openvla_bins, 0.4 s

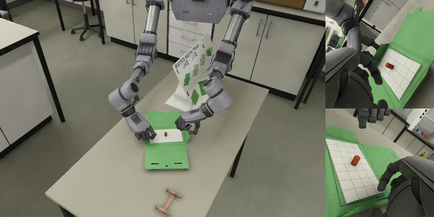R -75 134 1221, 15 78 60, 71 34 -61, 16, tips 16 25 108, 23 69 109, 5 43 74, -11 40 66, -27 37 59. L 98 108 1183, -22 89 39, 96 26 -4, 15, tips 16 -25 109, 23 -65 110, 5 -44 74, -11 -40 66, -27 -37 60. Base. Camera 921, 1 -75 -67

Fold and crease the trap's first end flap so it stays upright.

128 130 129 128 128 128 44 128 128 128 128 128 128 128 128 128 128 128 128 128 128 128 138 121 144 175 111 112 27 128 126 128 128 130 127 128 128 128 128 128 128 128 128 127 128 128 128
